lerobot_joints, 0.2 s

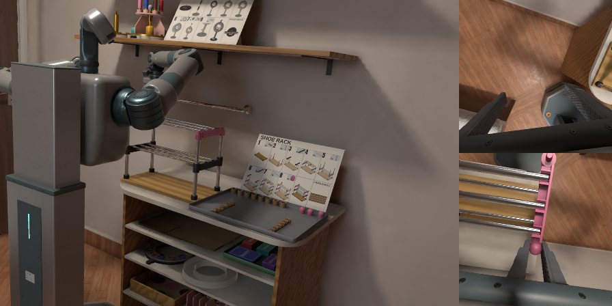R joints 113 -11 -102 59 -63 88 70, 617 177 315, 0 0 -100, 5 100 0, 24. L joints 90 84 -72 123 -80 105 -117, 419 481 261, 0 0 -100, 39 -92 0, 128. Torso joints 665. Base. Camera -956 -1132 602, 85 47 -22, 50 -86 8
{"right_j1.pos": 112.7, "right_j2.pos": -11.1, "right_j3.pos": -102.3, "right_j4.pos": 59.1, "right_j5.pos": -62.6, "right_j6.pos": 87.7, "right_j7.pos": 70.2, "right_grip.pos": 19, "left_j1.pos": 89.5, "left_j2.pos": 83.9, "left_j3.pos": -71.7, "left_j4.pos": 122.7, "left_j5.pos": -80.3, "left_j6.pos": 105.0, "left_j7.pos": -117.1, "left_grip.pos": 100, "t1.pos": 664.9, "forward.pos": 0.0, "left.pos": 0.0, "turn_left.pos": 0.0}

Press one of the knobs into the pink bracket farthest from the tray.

{"right_j1.pos": 112.7, "right_j2.pos": -11.1, "right_j3.pos": -102.2, "right_j4.pos": 58.8, "right_j5.pos": -62.5, "right_j6.pos": 88.0, "right_j7.pos": 70.0, "right_grip.pos": 0, "left_j1.pos": 89.5, "left_j2.pos": 83.9, "left_j3.pos": -71.7, "left_j4.pos": 122.8, "left_j5.pos": -80.4, "left_j6.pos": 104.9, "left_j7.pos": -117.1, "left_grip.pos": 100, "t1.pos": 665.1, "forward.pos": 0.0, "left.pos": 0.0, "turn_left.pos": 0.0}
